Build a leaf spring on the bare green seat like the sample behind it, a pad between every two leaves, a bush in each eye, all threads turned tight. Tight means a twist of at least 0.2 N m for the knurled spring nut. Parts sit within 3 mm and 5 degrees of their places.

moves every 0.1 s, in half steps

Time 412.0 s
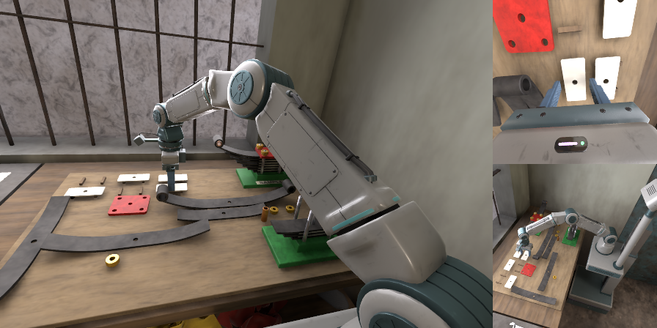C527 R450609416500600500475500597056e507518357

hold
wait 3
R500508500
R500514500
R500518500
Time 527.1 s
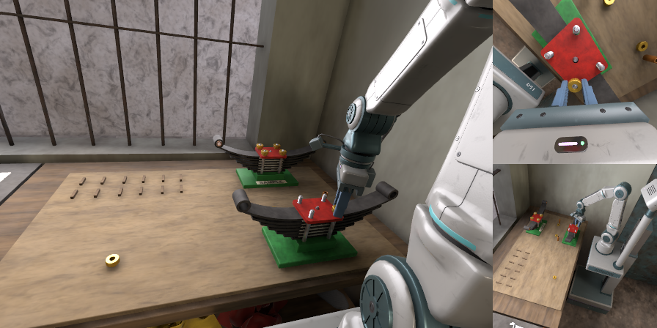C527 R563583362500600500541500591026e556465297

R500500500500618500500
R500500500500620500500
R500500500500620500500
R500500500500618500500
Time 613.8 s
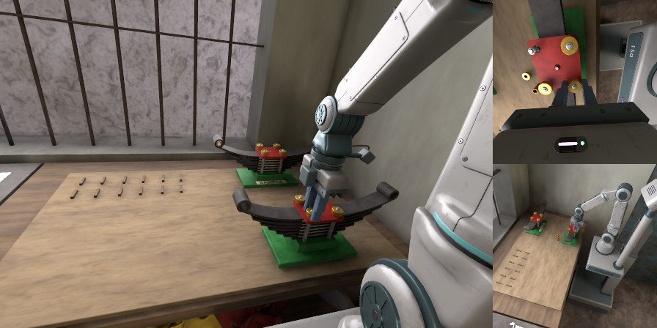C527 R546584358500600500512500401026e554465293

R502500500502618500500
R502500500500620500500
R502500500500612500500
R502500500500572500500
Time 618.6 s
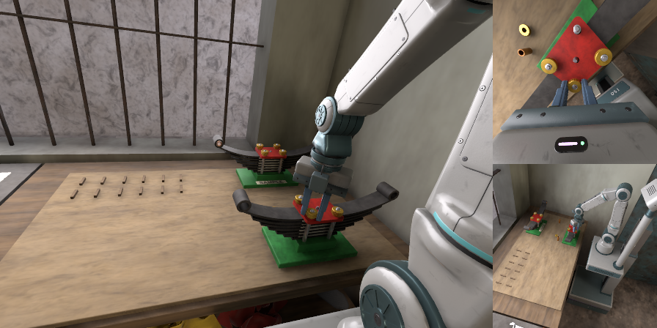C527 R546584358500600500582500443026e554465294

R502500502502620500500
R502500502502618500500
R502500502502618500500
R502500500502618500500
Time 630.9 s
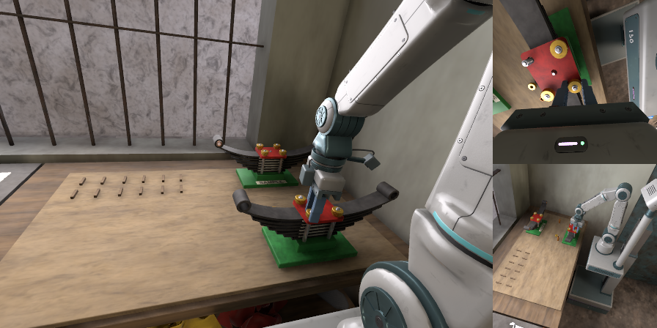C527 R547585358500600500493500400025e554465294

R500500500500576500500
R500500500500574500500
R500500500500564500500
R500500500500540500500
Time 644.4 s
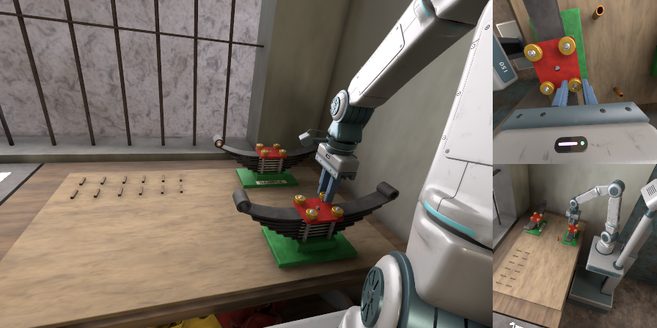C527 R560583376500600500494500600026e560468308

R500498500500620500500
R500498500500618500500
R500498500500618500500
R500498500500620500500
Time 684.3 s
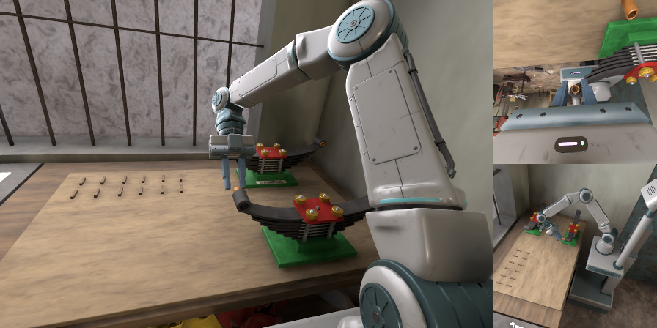C527 R501577368517571431597500525017e547494354

hold
hold
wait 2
R502498498
R503498492
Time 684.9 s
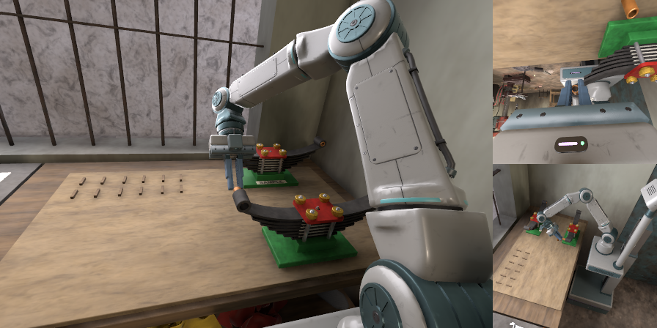C527 R501577368517571431597500525012e547493354

R505500486
R506500478
R508500475
R506500470
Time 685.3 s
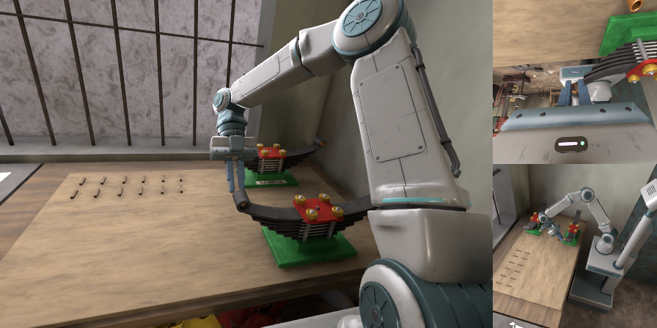C527 R503577364517571432597500524012e547491352

R506500474
R506500478
R505500482
hold
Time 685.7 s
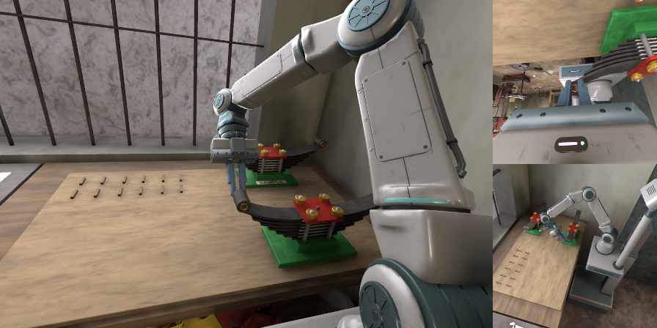C527 R503577362517571432597500524012e548489350

hold
R498494504500500500500
R497490518502504500500
R498496524512512501500
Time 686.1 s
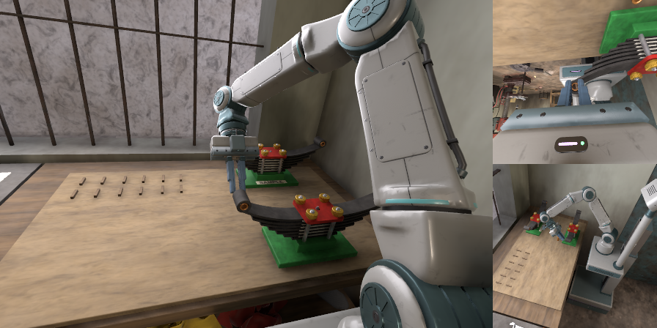C527 R503576364516572433597500523012e548489350

R502506520520520504500
R507512515526526506500
R509514515528528504518
R509516517530528502500
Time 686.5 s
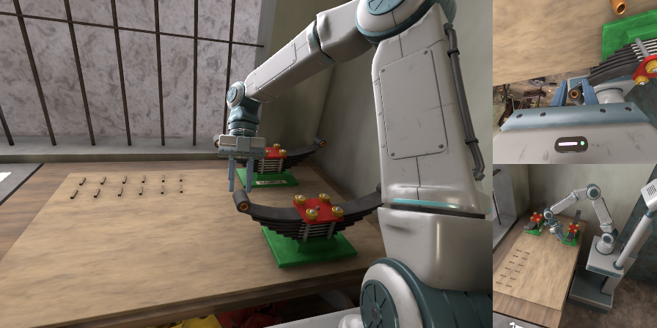C527 R504578367503584445600500505030e551484344

R507514517530528500500
R509512519530528500500
R511512519528528498500
R511514519528528496500
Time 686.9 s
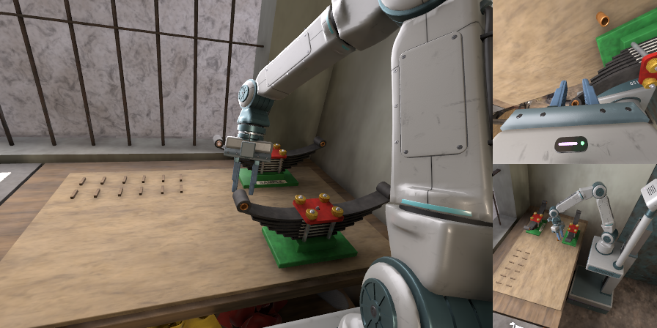C527 R506581371495593464599500485030e553478334

R511514517528528496500
R511512517529528494500
R513510519529526492500
R513510519527526490500
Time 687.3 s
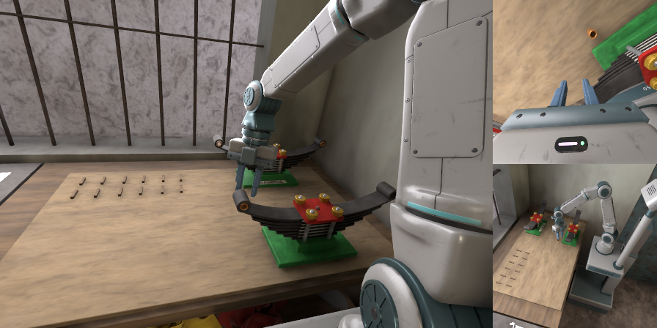C527 R508584374494599484594500466030e552474326

R515512517527528490500
R515512517527528490500
R515510517527528488500
R517510517525528486500
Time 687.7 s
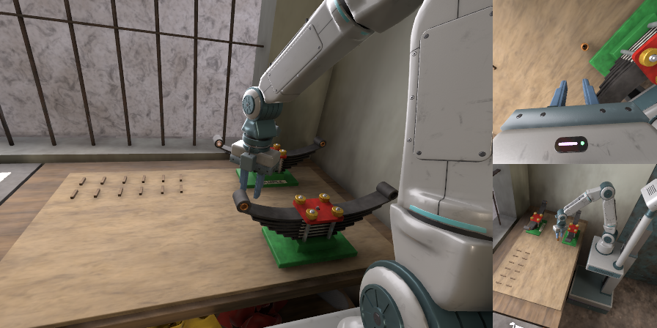C527 R511586378501600503586500448030e549471320

R517508517525528484500
R517508517524528482500
R517508515524528482500
R519510516522528482500
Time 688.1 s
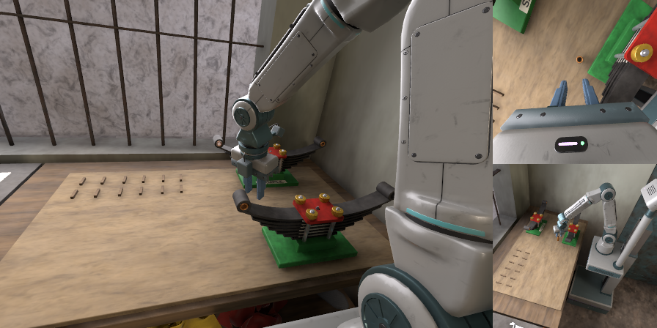C527 R515588381516597517574500433030e544471318

R521508514522528482500
R521508514520528480500
R519508514520528478500
R519506514518528475500
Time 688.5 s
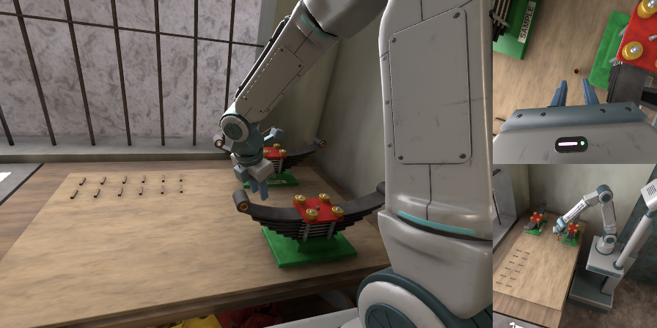C527 R519590384534590525559500420030e538473320

R519506512516528475500e468520529
R519506512516528475500
R519506512516528475500
R519506510514528475500
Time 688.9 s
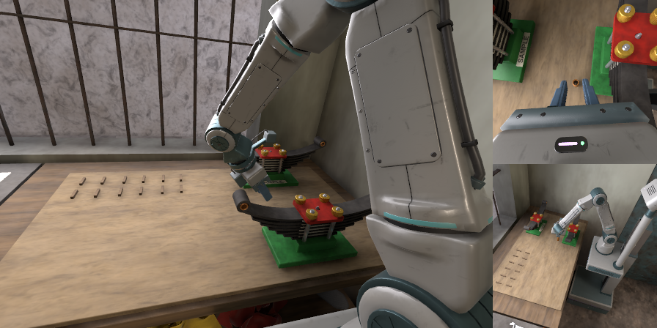C527 R523591386555580526542500409030e531477326

R517510507510526477500
R514524505507520483500
R510538503505514486500
R506538502
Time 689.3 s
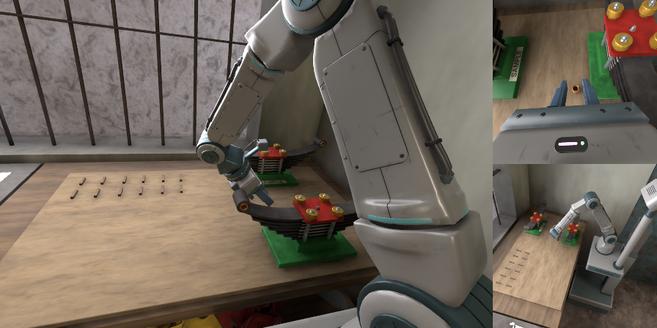C527 R526596387567571521530500405030e523484333

R502530500500502496500
R502514500
R500504500
hold
hold
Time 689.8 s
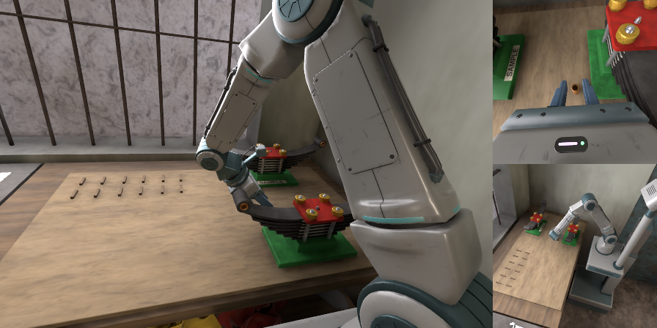C527 R526599387567571521530500405030e520486336

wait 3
R500510500
R500518500
R500524500
R500524500
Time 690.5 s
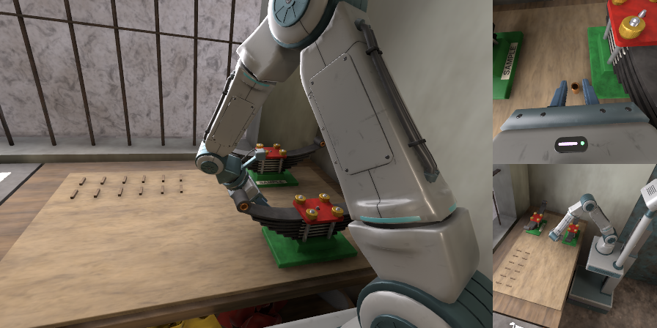C527 R526602387568571521530500405030e519488337

R500522500
R500518500
hold
R500504500
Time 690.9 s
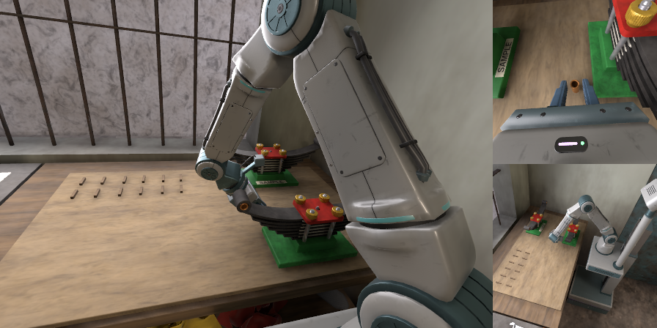C527 R526606387568571521530500405030e518490339

hold
R500500500500502500478
hold
hold
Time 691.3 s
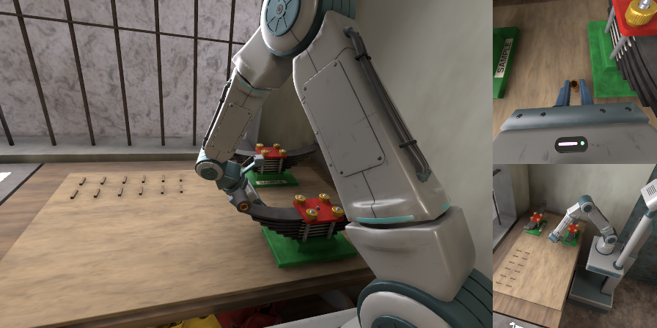C527 R526606387568571520529500404017e517490339

hold
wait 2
R500480500
R500456500
R506432500500496504500
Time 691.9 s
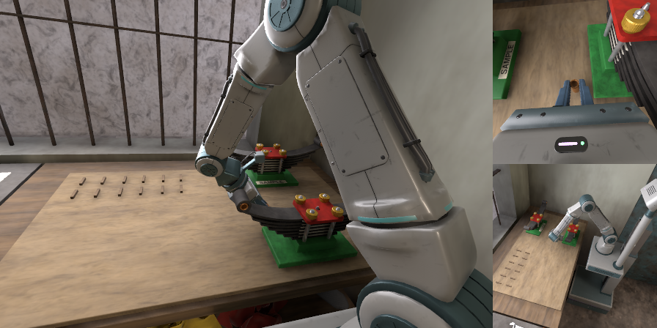C527 R526602387568571520529500404017e519488337

R514424503497490508500
R528444506491482513500
R537472509486476519500
R543490512484472521500
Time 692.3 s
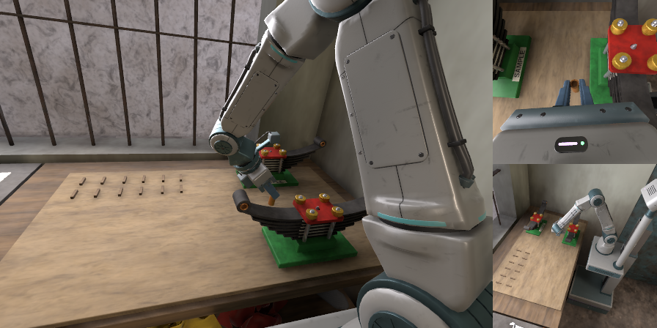C527 R530591388558578524540498408017e530478328

R543490512482472523500
R541490511482472521500
R541488511480472520500
R543490510478472518500
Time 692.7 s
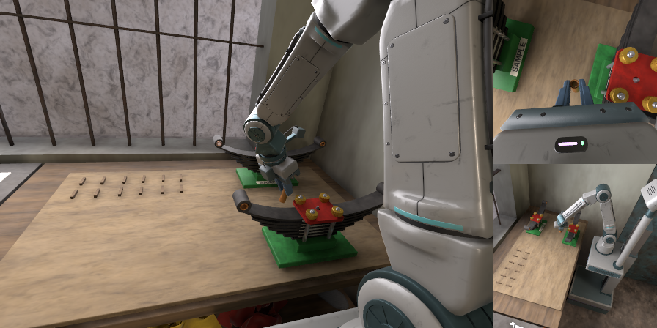C527 R539589390541588523558495419017e542473322

R546488508478472518500
R546490508477472516500
R546488508477472516500
R546488508475470514500
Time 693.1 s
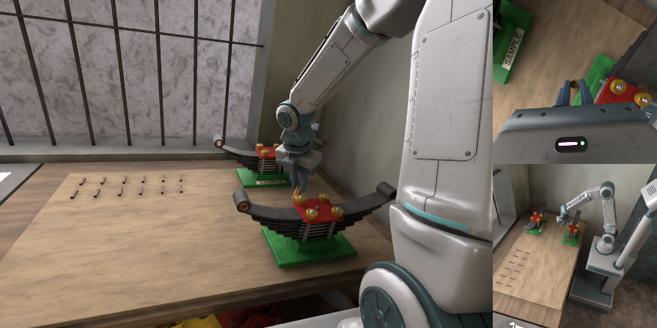C527 R548587392525596515573491432017e551471320

R546486508475470514500
R546486506473472512500e543506519
R548488506471472510500e540510525
R550486504471472508500e536514527
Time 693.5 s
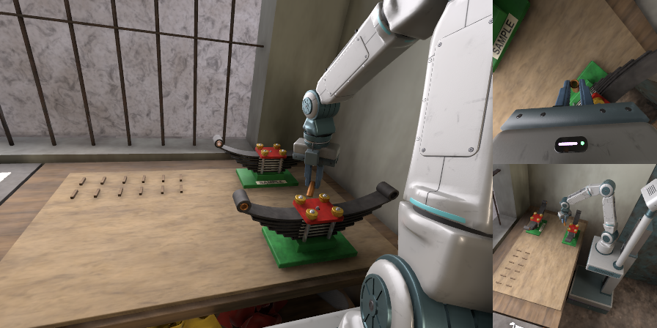C527 R558584393515599501586488450017e559472323

R550486504471472508500
R552484504471472506500
R554486506470472504500
R554484506470472502500
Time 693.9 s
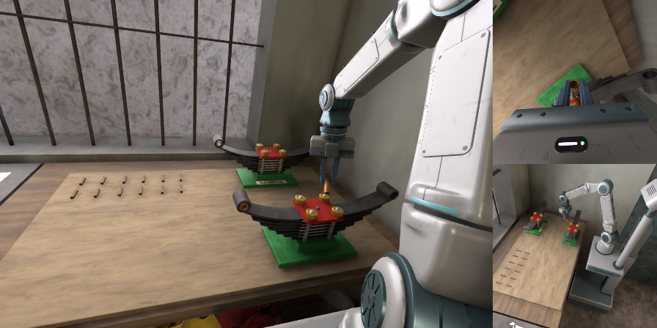C527 R569581394511598483594484471017e566476329

R554484504470474500500
R556484504470474498500
R556484506470474496500
R558482507470474494500
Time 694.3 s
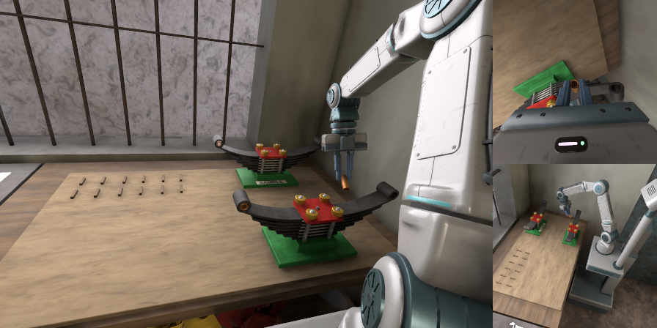C527 R580578395516592465598480493017e570481337

R558482507470474494500
R558482507473474492500
R554482506475476490500
R546486506479480490500
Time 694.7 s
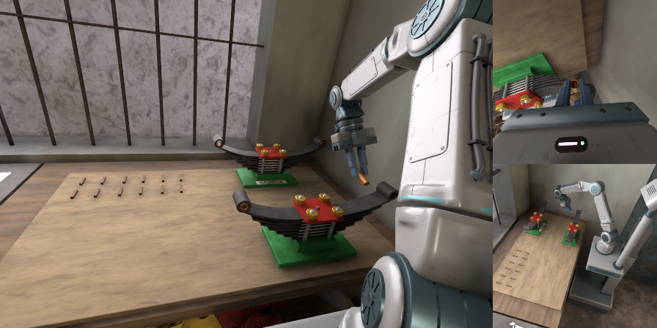C527 R592574396528583452596476515017e572487344

R538492505483484493500
R524504504488490495500
R512514501
R502514500498498498500
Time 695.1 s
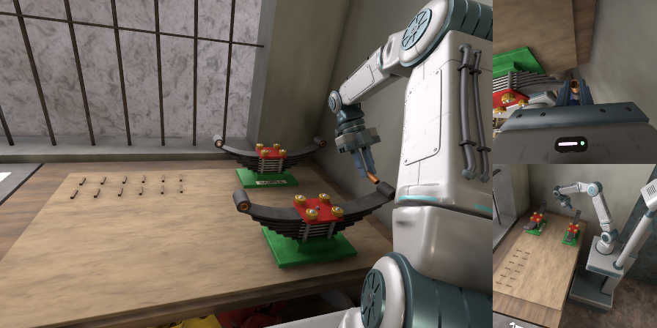C527 R597574396535577447594475525017e573490348

hold
hold
hold
hold
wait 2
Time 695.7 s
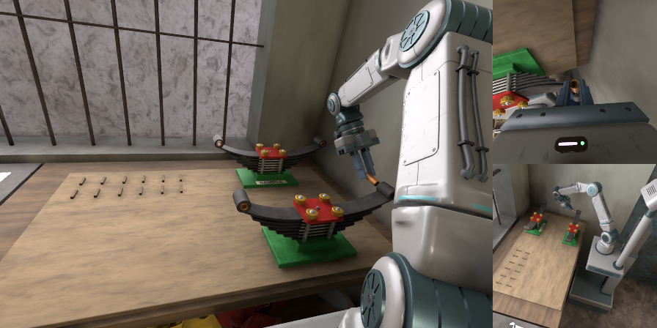C527 R597575396536577447593474525017e573490349

R504500494500502500500
R507502489502504500500
R507502489502504502500
R503500492
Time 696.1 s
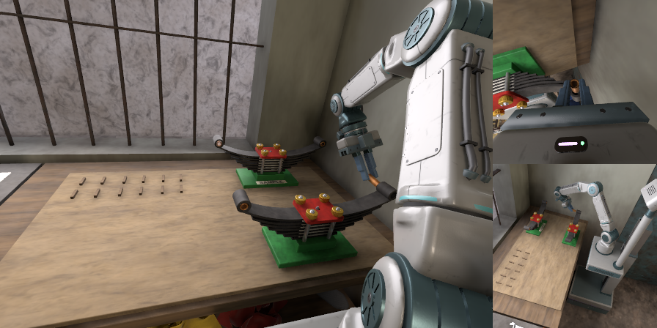C527 R598576394534578447594475523017e573489347

R500500494
R500500494
R502498494
R502498494
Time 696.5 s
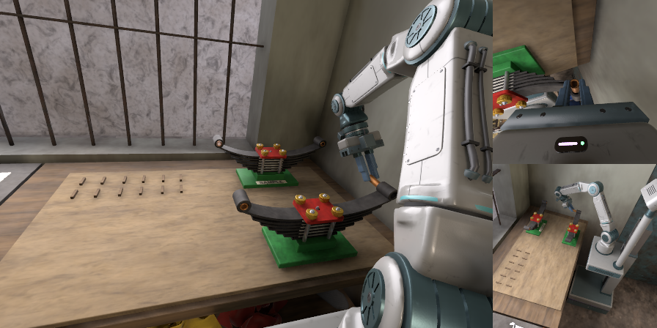C527 R598575393534578447594475523017e573489347

hold
R500498498
R500496496
hold
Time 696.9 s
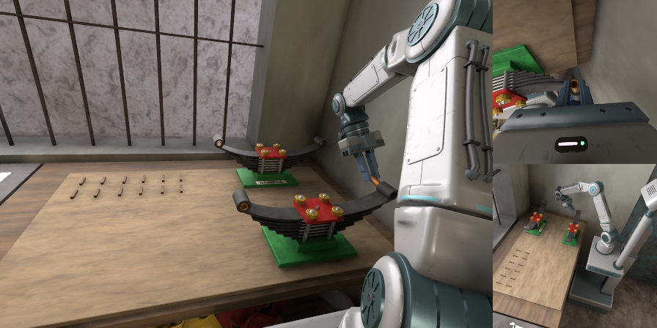C527 R598575393534578447594475523017e573488346

R500498496498502498500
R500498498496502498500
R500500498494502498500
R500502498494502500500
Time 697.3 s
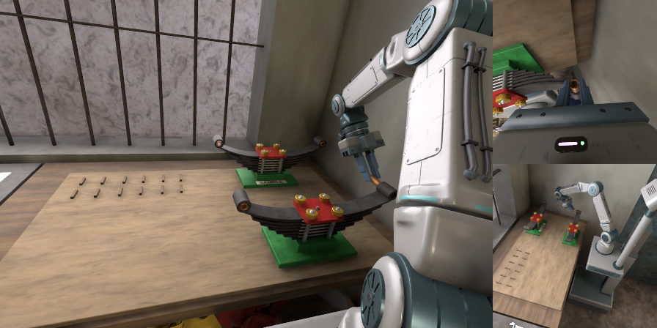C527 R598575392534576445594474523017e573489347

R500500498494500500500
R500500498
hold
hold
R502500496498502498500
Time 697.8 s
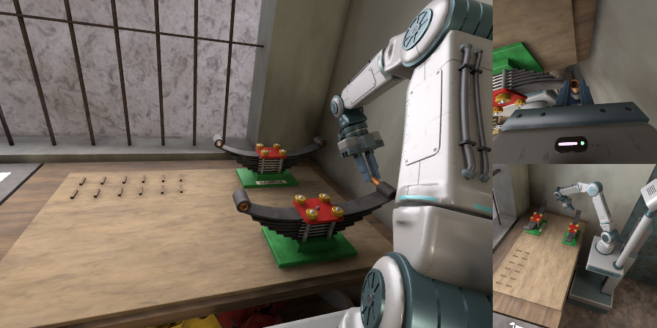C527 R598575392534575444594475523017e573490348

R502502494494502498500
R503504490490504497500
R505504488490502497500
R505504488492502497500
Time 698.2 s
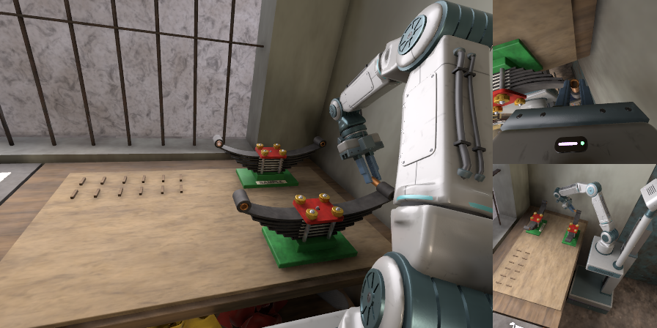C527 R599576391535571439594474523017e573491349

R505502486492502497500
R505502484
R505502484496502500500
R505500484
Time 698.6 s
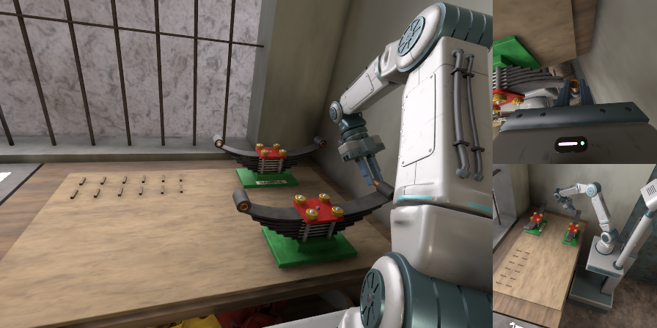C527 R600576389534569437594474523017e573492350

R505500484
R503500486
R503500490
hold
hold
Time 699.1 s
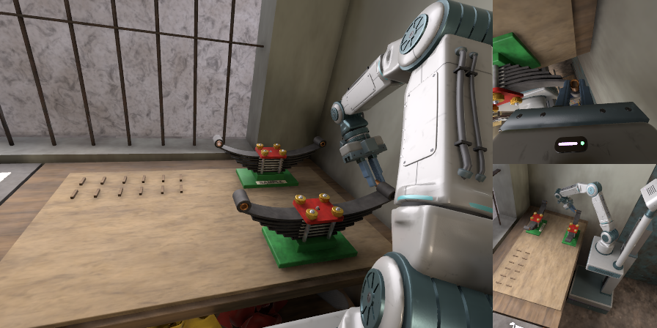C527 R600576388534569436594475523017e574491349

R500500498498500500510
R500500504498500500509e508506505
R497502514
R496504522
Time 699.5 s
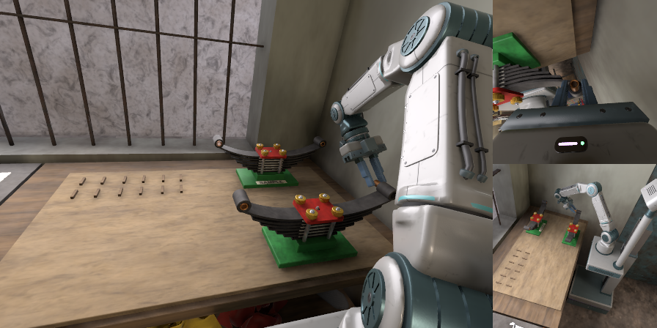C527 R600576389534569436594475523026e575492350

R494506526
R492504525
R495502518
hold
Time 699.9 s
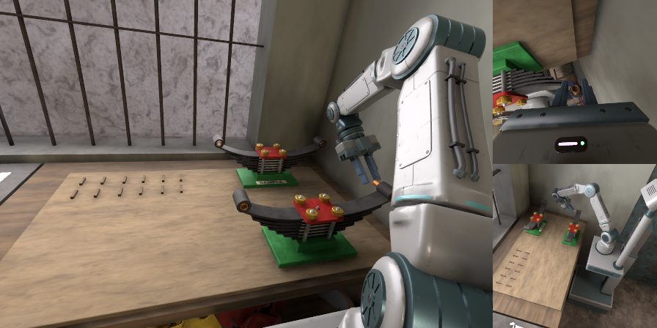C527 R599577393534569436594475523026e574495353

hold
R500500500
R500500500502500500486
hold
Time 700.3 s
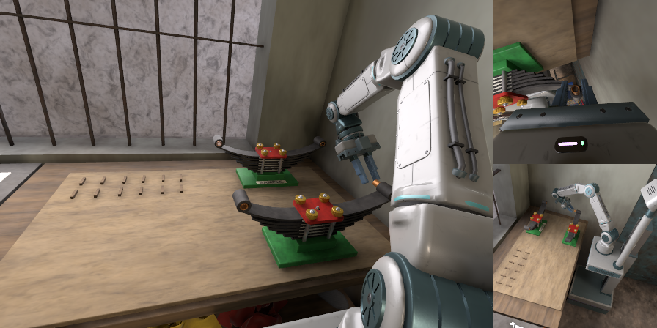C527 R599577394534569436594475523013e574495353

hold
hold
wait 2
R500500496
R503500488
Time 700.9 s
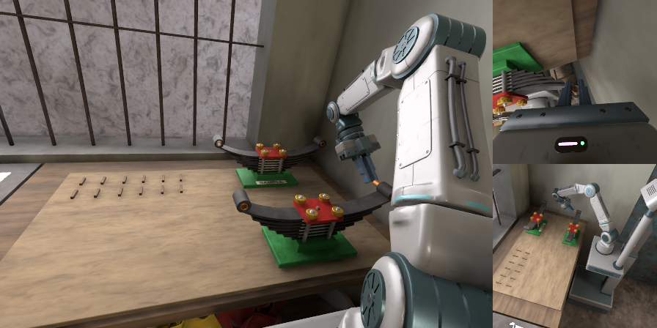C527 R599577393534569436594475523012e574495353

R506500480
R508500475
R508500473
R510500473
